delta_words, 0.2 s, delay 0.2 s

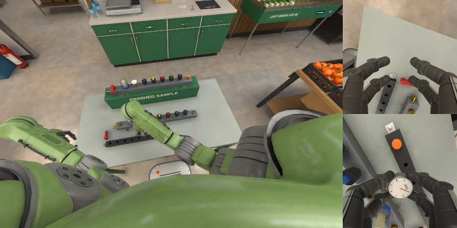R -176 702 259, 0 100 0, -20 0 -98, 18, tips 20 -16 145, 18 18 146, -18 17 146, -18 -17 145. L -575 660 159, 0 100 0, -46 0 89, 33, tips 18 24 147, 18 -25 147, -18 -24 147, -18 24 147. Base. Head -10 62. Camera 1632, 0 88 47, 100 0 0

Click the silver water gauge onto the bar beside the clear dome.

R left 34 up 16 away 74 tipaway 0 close 15t499526487i500464480m500463479r500536480 L left 1 down 1 away 1 open 1t500500500i500500500m500500500r500500500 B500500500 E500500
